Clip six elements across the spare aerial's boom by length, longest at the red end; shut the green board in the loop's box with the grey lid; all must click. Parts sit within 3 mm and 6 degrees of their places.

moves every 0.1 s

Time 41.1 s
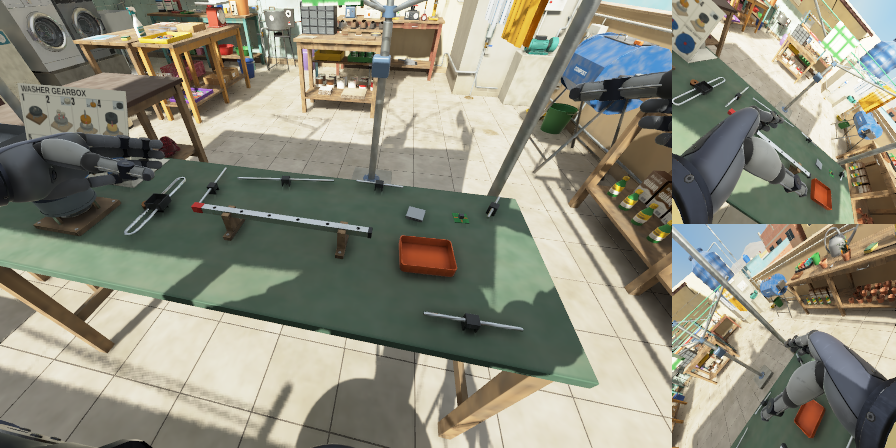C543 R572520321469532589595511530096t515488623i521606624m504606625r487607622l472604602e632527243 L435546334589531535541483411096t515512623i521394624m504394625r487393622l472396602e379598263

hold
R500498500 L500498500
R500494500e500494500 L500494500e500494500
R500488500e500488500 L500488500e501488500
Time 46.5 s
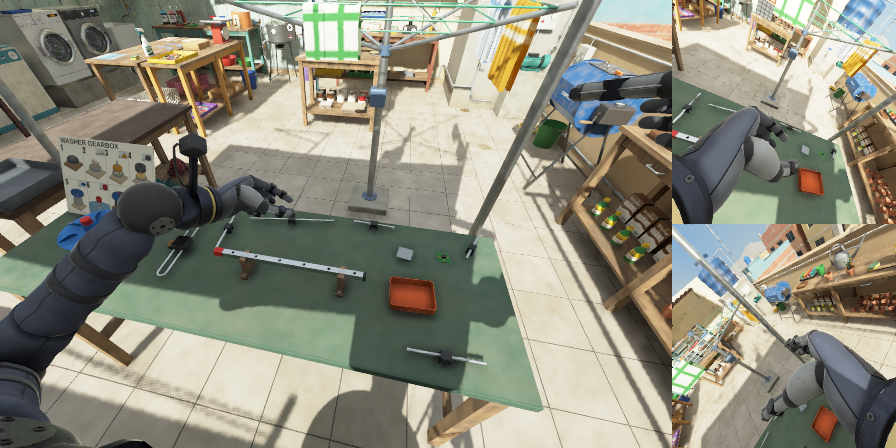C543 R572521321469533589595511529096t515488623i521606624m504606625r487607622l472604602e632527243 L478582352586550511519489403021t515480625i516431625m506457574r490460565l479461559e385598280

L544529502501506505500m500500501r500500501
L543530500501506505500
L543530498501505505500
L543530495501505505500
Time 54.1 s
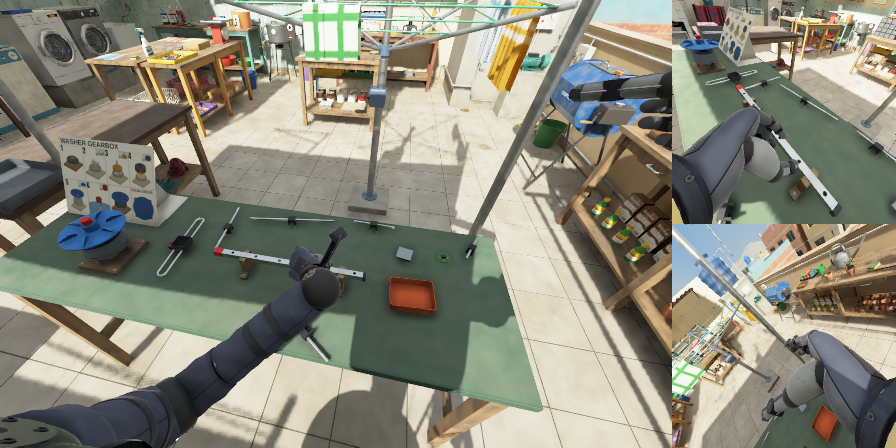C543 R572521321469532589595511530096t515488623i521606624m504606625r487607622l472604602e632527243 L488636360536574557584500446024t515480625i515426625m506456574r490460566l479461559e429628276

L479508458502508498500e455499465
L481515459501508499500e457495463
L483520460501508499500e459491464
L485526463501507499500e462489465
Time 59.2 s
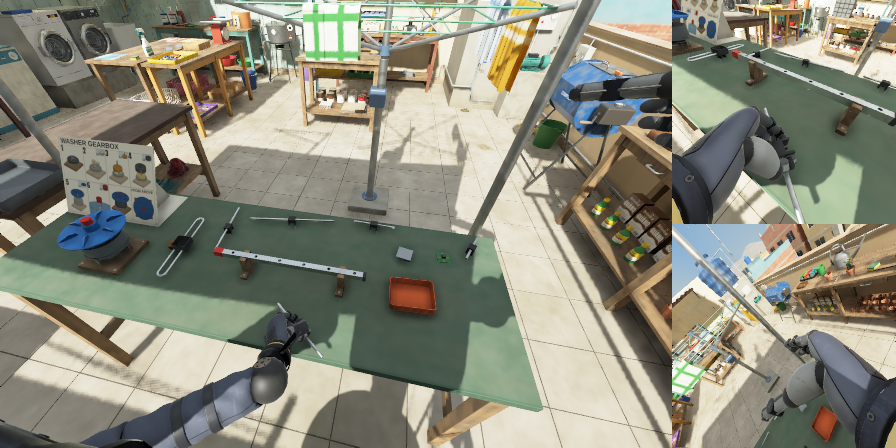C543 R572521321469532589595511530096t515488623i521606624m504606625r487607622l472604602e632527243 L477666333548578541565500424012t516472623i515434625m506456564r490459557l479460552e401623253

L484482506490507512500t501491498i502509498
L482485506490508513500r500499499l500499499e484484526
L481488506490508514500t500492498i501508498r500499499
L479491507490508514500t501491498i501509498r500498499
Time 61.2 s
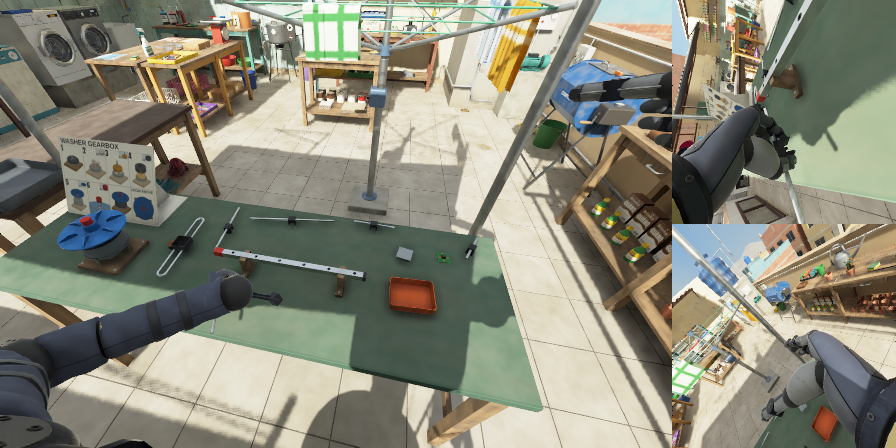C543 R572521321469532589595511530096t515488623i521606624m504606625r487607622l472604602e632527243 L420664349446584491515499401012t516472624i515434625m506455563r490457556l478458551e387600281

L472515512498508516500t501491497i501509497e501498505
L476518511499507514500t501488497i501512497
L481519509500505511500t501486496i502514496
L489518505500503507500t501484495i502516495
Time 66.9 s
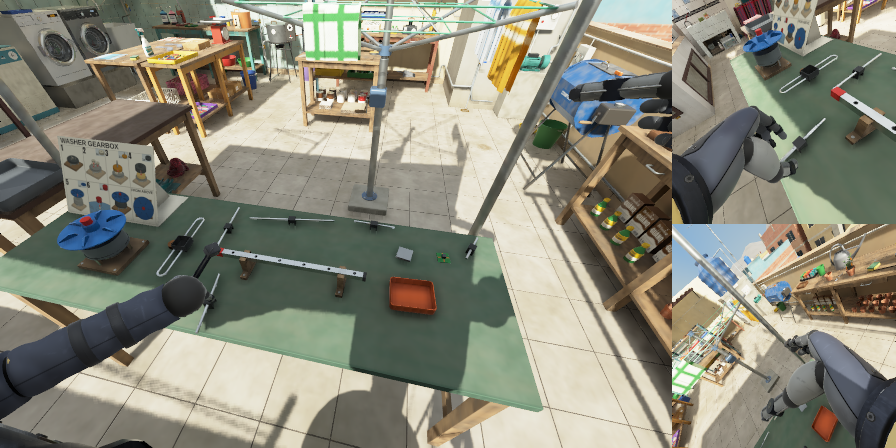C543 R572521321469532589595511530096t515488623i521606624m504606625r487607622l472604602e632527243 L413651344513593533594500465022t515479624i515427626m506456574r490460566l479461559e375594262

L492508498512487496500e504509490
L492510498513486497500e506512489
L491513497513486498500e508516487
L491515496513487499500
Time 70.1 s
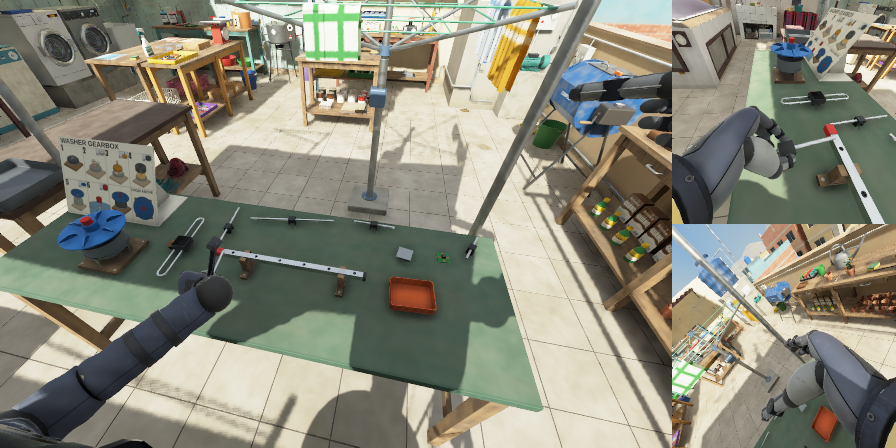C543 R572521321469532589595511529096t515488623i521606624m504606625r487607622l472604602e632527243 L415648359502576564600500497009t515470624i515437625m507456566r490459558l479460553e390612263

L536471523500504500500t501488497i502512497m500500497
L540477523500504500500m500499498r499499498l500499499
L544483521500504500500i502512496l500499499e530509531
L546488519500504500500m500499499e532508530
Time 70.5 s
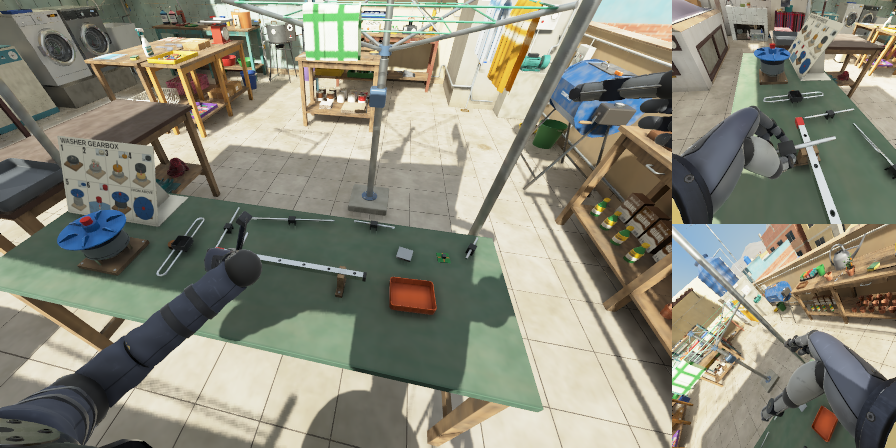C543 R572521321469532589595511529096t515488623i521606624m504606625r487607622l472604602e632527243 L433639369506577564600500491010t515471624i515437625m507455563r490458556l478459551e401616275

L548492517500504500500t501490497i501510497r500498499e534508526
L550497515500504500500e536508523
L551501512501505500500t502487496i502512496e536506520
L550505509501504500500t502486496i502513496e535506516
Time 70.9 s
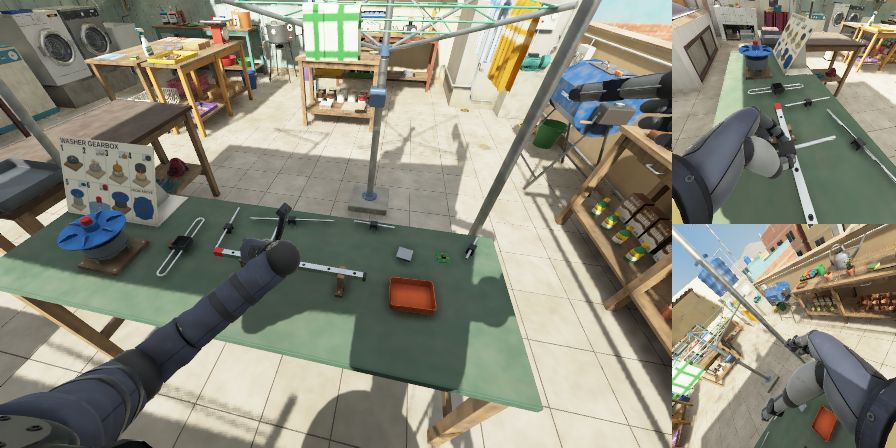C543 R572521321469532589595511529096t515488623i521606624m504606625r487607622l472604602e632527243 L455639374509577564599500485010t515470624i515437625m507455563r490457556l478459551e416620286

L549511506500504499500t502485496i503514496e536506512
L547516504500504499500t502484495i503516495e534506508
L538521502500503500500t501483495e527505503
L526522500500502500500t502484495e520504500
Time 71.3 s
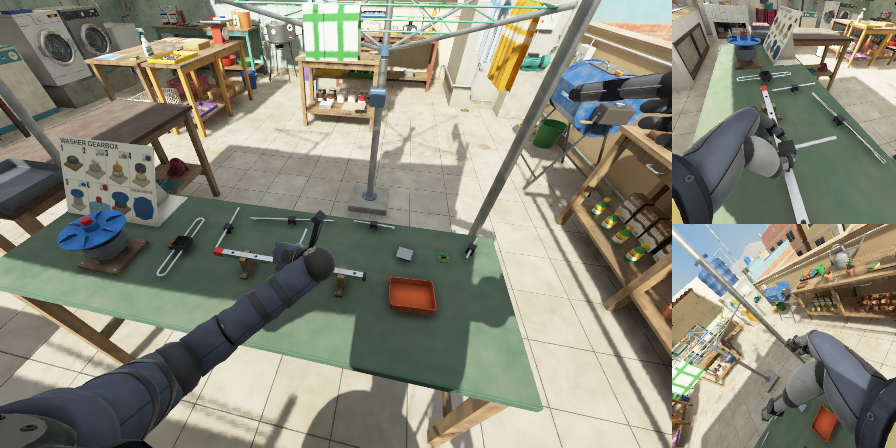C543 R572521321469532589595511529096t515488623i521606624m504606625r487607622l472604602e632527243 L473646376512577563598500480009t515470624i516437625m507455563r490457556l478459551e430622290

L514519499i502515495e510503498
L505514499t502485496
hold
hold
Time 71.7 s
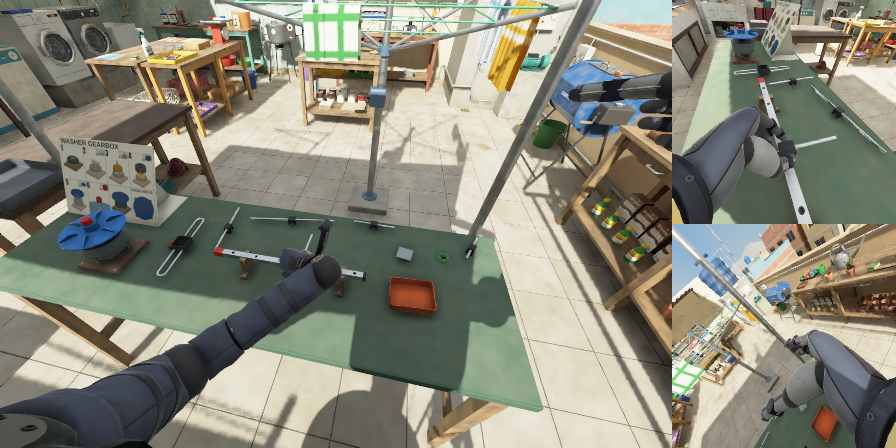C543 R572521321469532589595511530096t515488623i521606624m504606625r487607622l472604602e632527243 L475651376513577563598500480009t516470624i516437625m507455563r490457556l478459551e433623289

L500500500
Lt501486496i501514496
hold
Lt502486496
Lt502487496i502513496
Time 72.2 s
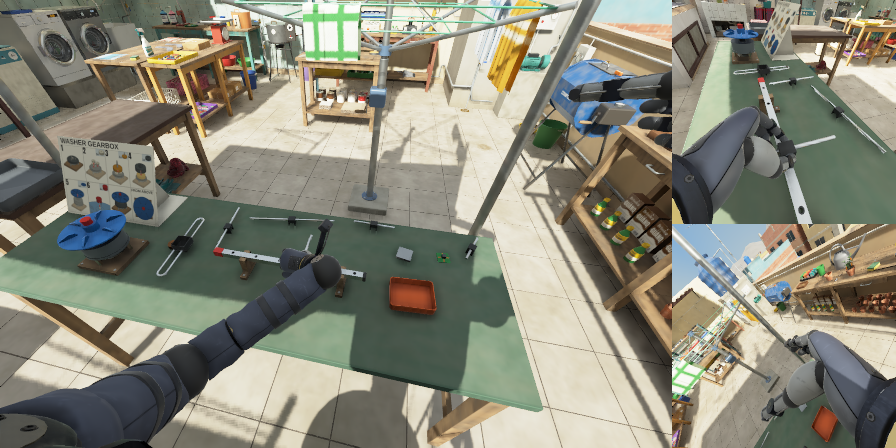C543 R572521321469532589595511530096t515488623i521606624m504606625r487607622l472604602e632527243 L475651376513577563598500480009t515470624i515436626m507455562r490457556l478459551e433623289

L500503499499499500500t502488497i502512496
L501506499498498501500t501489497i502511497
L501508500498498501500
L501509500t501488496i502512496
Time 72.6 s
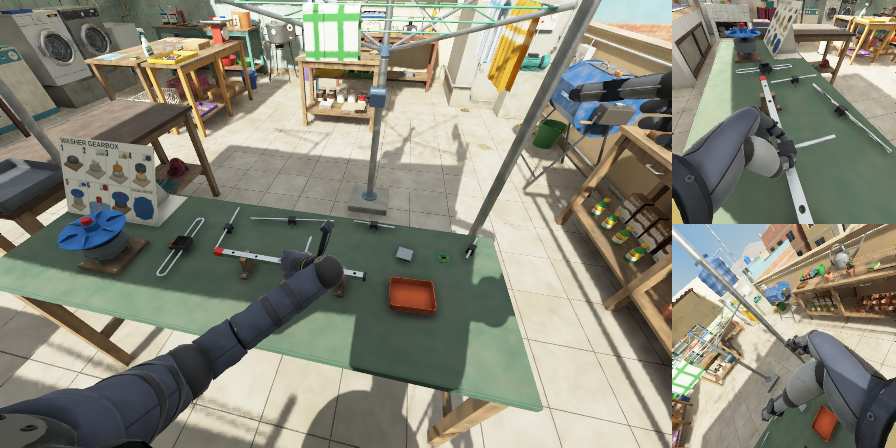C543 R572521321469532589595511529096t515488623i521606624m504606625r487607622l472604602e632527243 L475653376511578562598500482010t516470624i515436626m507455562r490457556l478459551e435623289

L499510500t501488497
L499510499t501485496i502516495m500500501
L500508500t502474491i504525490r500500501l500500501
L500507500t503468486i506530486
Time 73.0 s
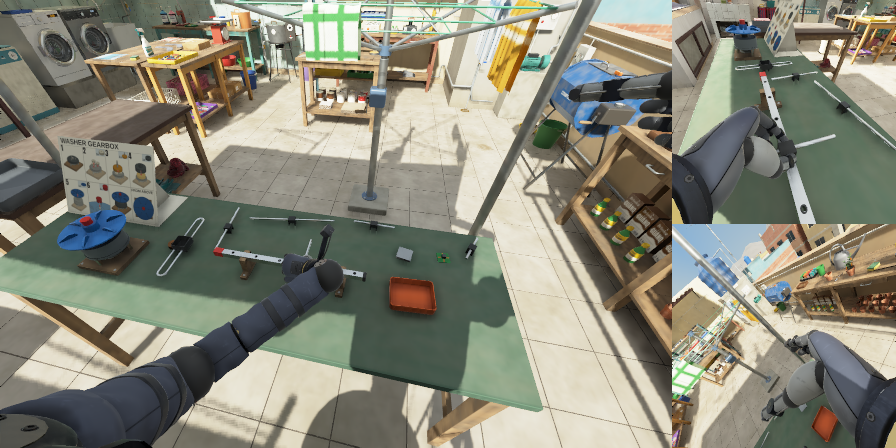C543 R572521321469532589595511530096t515488623i521606624m504606625r487607622l472604602e632527243 L475657376511578562598500482009t516470624i515437625m507455563r490457556l478459551e436624288

L500510500t503468486i506531486
L500513500r500500499l500500499
L500515500
L499516500i506532485m500500499
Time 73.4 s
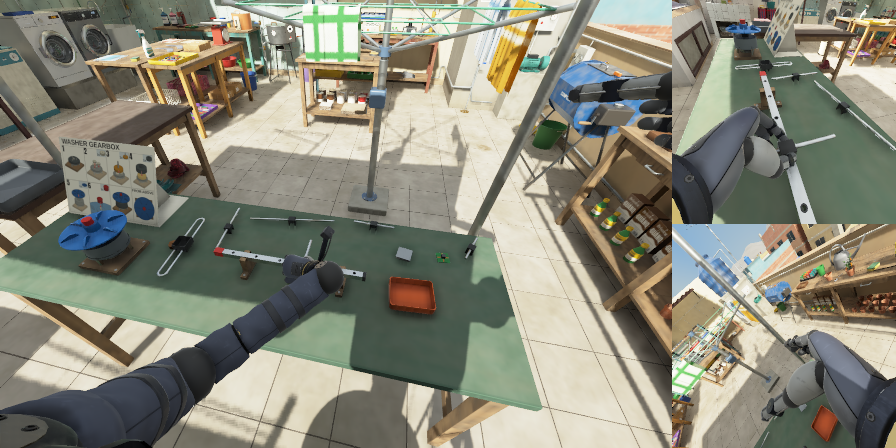C543 R572521321469532589595511530096t515488623i521606624m504606625r487607622l472604602e632527244 L475657377511577563598501482008t517469624i516437625m507455563r490457556l478458551e436624289

hold
L499516501
hold
hold
L499510501t500483495i502517495
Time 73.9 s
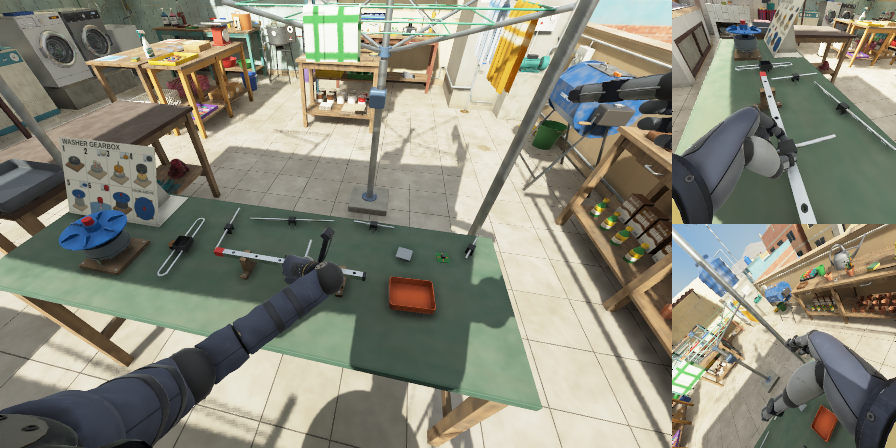C543 R572521321469532589595511530096t515488623i521606624m504606625r487607622l472604602e632527244 L475657377511577563598501482008t518469624i516437625m507455562r490457556l478458551e436624289

L499505500t499500500i500501500
L499503501t500502500i500499500
L500502501t500502500i500497500
L500501500t500503500i500496500
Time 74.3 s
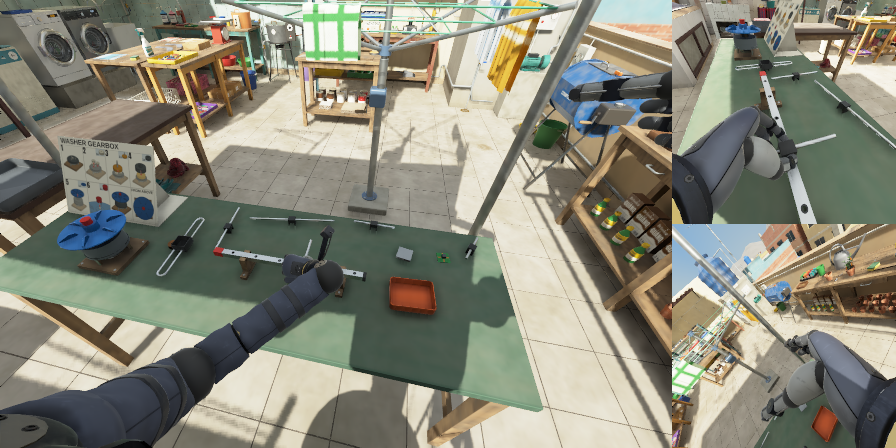C543 R572521321469532589595511530096t515488623i521606624m504606625r487607622l472604602e632527243 L475657376511578562598500482012t518472624i516435625m507455562r490457556l478458551e436624288

L500500500t500507500i500492500m500501503r500501502l500501501
L500495500t498508500i499491500m500501506r500503503l501502505
L499488500t498507500i499491500r500502506l501501504e496497504
L496479500t498502500i499498500m499500506r500501504l501502504e493496505
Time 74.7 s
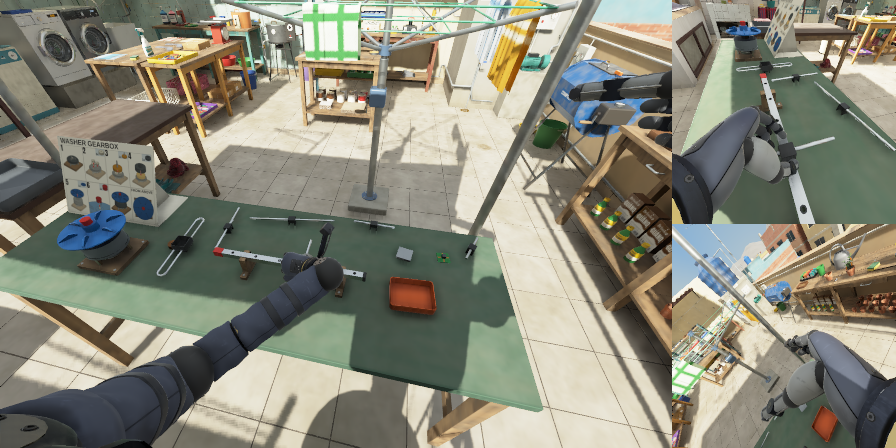C543 R572521321469532589595511530096t515488623i521606624m504606625r487607622l472604602e632527243 L475654376511578561598500482025t516480624i515425625m507456568r490460560l478460555e435623288

L491473499t499499500m499500506l501501504e489496504
L478469496i500502500r500500502l501501504e479495501
L466469493r500500502l500499503e469494497
L458474491m500500502r500500502l500500501e463494492
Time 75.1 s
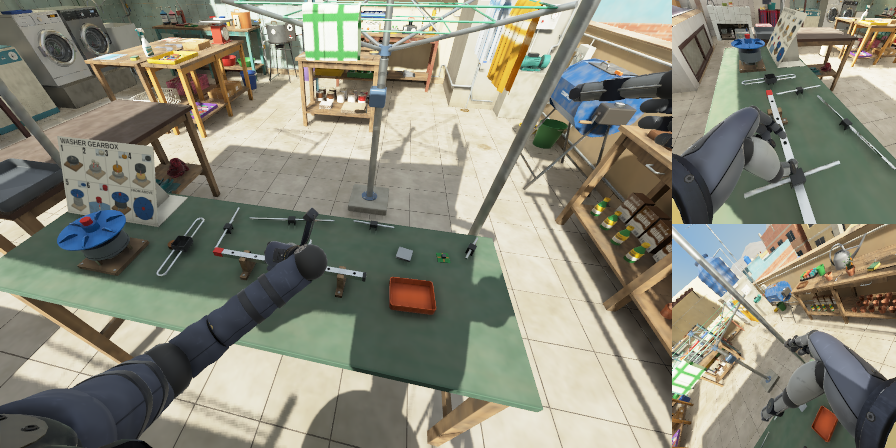C543 R572521321469532589595511530096t515488623i521606624m504606625r487607622l472604602e632527243 L464641374511578561598500482022t515479624i515427625m506456573r490460563l479461559e427621289

L455479489r500500502l500500501e460494488
L453484485r500500502e458493483
L453486483r500500502e458491479
L454489480e458488475
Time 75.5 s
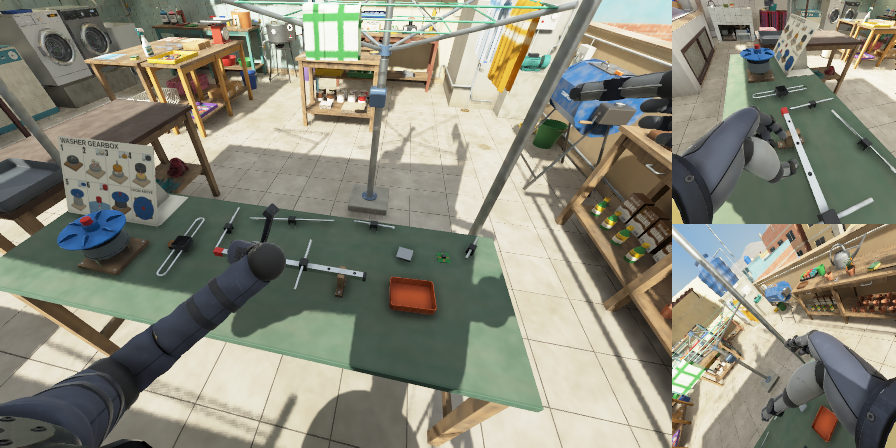C543 R572521321469532589595511530096t515488623i521606624m504606625r487607622l472604602e632527243 L445634367511578561598500482022t515479624i515427625m506456574r490460565l479461560e409618282

L454491477e457486472
L455494474e457483469
L456496472e458479466
L458497470e459473464
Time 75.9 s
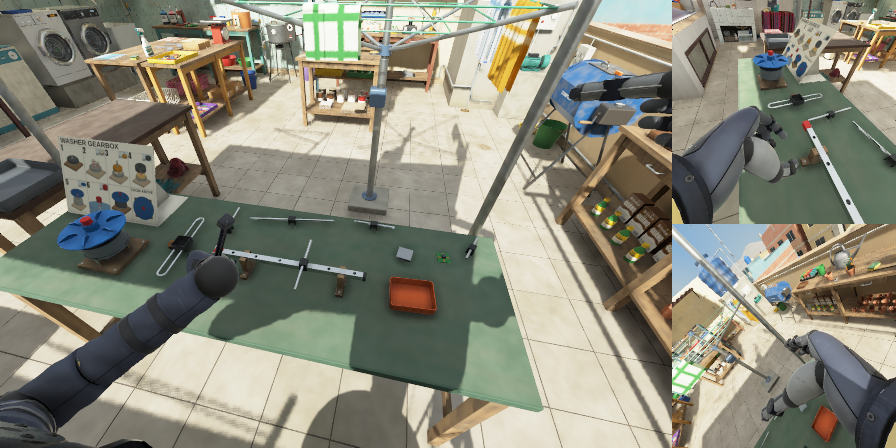C543 R572521321469532589595511530096t515488623i521606624m504606625r487607622l472604602e632527243 L426632356511578562598500482022t515479624i515427625m506456574r490460566l479461560e391611269

L461499468e461468463
L467501470
L474503474
L482505480
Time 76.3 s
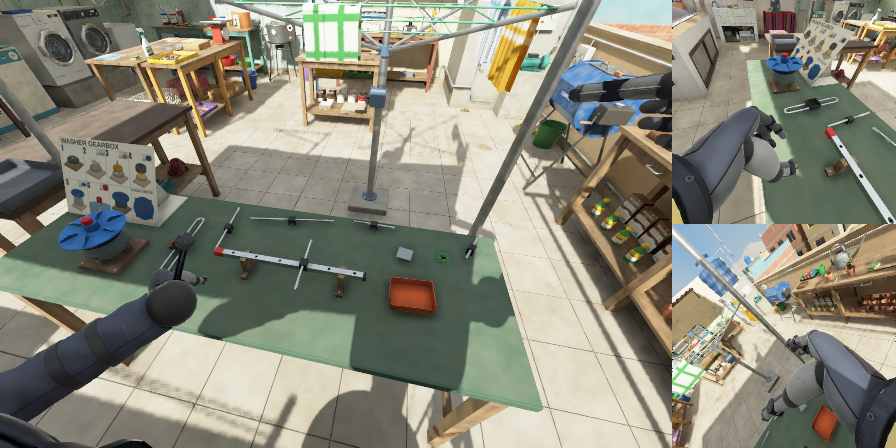C543 R572521321469532589595511530096t515488623i521606624m504606625r487607622l472604602e632527243 L412632344511578562598500482022t515479624i515427625m506456574r490460566l479461560e377598254

L488507486
L494505493
hold
hold
B500500499
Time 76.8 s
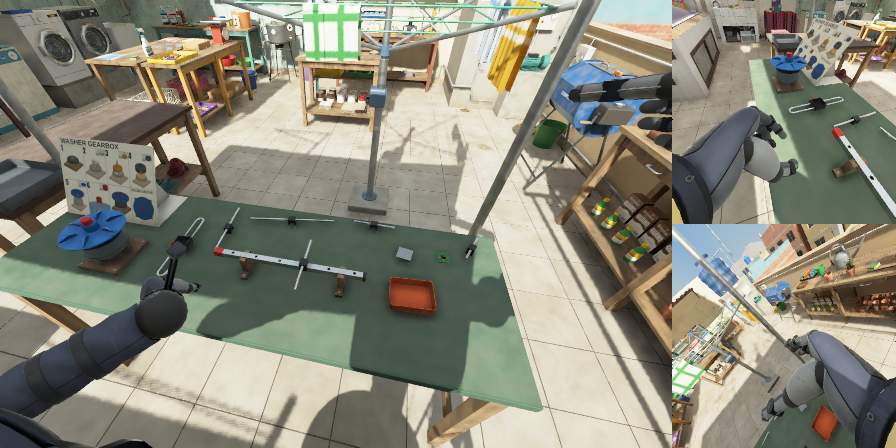C543 R572521321469532589595511530096t515488623i521606624m504606625r487607622l472604602e632527243 L410634341511578562598500482022t515479624i515427625m506456574r490460566l479461560e374595250

B500500492
B500500479
R501500499 B500500463
L502500501 B500500449
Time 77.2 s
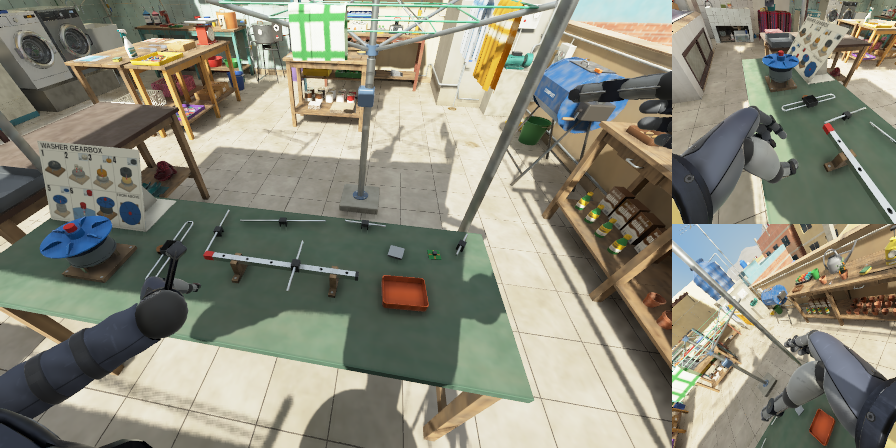C543 R572521321469533589595511529096t515488623i521606624m504606625r487607622l472604602e633527243 L410634341511578561598500482022t515479624i515427625m506456574r490460566l479461560e375595250

R503500499 B500500438
B500500431
R501500499 L500499500500501500500 B500500427
B500500427
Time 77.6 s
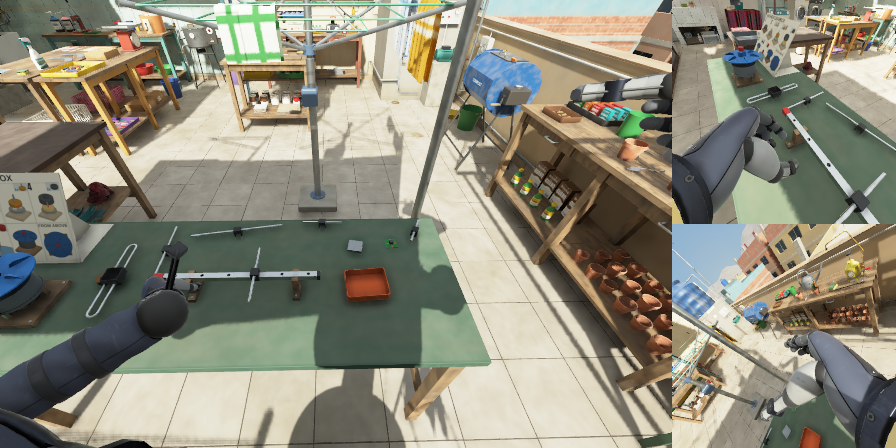C543 R572521321469532589595511529096t515488623i521606624m504606625r487607622l472604602e632527242 L410634341511578561598500482022t515479624i515427625m506456574r490460566l479461560e374595250

B500500431
B500500438
B500500448
B500500460
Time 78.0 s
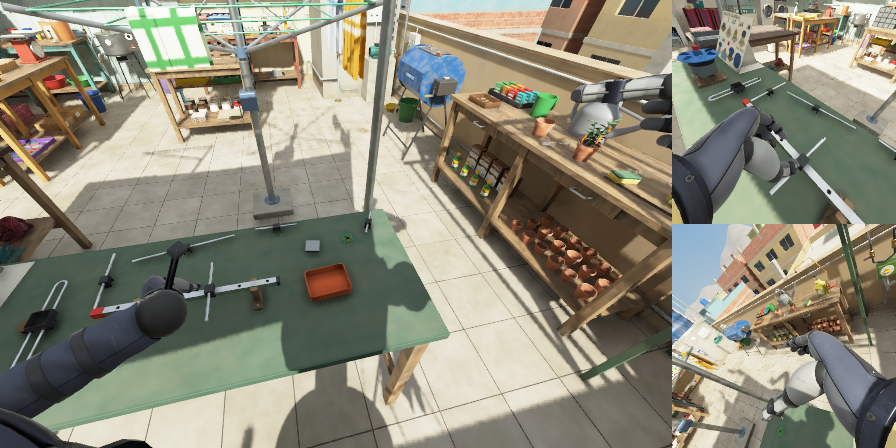C543 R572521320469532589595511530096t515488623i521606624m504606625r487607622l472604602e632528242 L410634342511578561598500481022t515479624i515427625m506456574r490460566l479461560e374595250

L499500499 B500500475
R498499501 B501500490
R497499501 L498501499500499500500 B509500499
B522500502
